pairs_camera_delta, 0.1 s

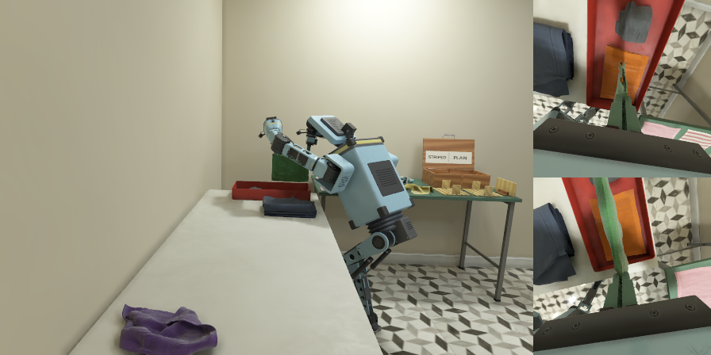R 265 -145 2491, -17 97 19, 6 -18 98, 3. L 60 -153 2503, 12 98 16, 5 -17 98, 3. Base. Camera 597, 3 -98 -19

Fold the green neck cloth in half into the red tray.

R: position x=-1 y=+1 z=+2 rotation rx=+0.0 ry=+0.1 rz=+0.0 grip=-2 | L: position x=-2 y=+1 z=+2 rotation rx=+0.0 ry=+0.1 rz=+0.0 grip=-3
